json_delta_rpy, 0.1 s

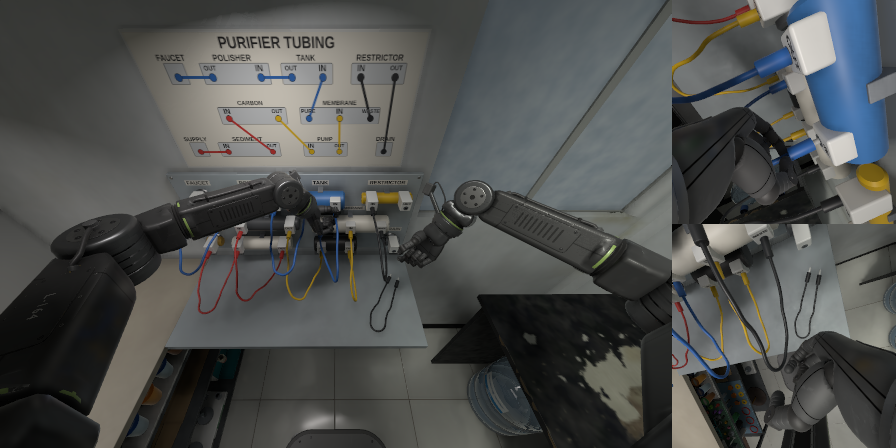R 458 -144 329, -41 86 -32, 27 -22 -94, 14, tips 14 21 91, 14 58 91, 6 36 62, -9 34 55, -18 33 49. L 609 -9 318, 35 -89 -30, 6 -30 95, 0, tips 15 -32 90, 16 -46 91, 6 -38 53, -8 -36 47, -18 -35 42. Base. Head 0 44. Camera 135 -1 746, 72 0 -69, 0 -100 0

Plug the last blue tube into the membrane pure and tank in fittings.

{"left": {"position": {"x": 3.1, "y": -0.8, "z": 0.5}, "rotation": {"roll": 1.1, "pitch": -0.7, "yaw": 1.4}}}
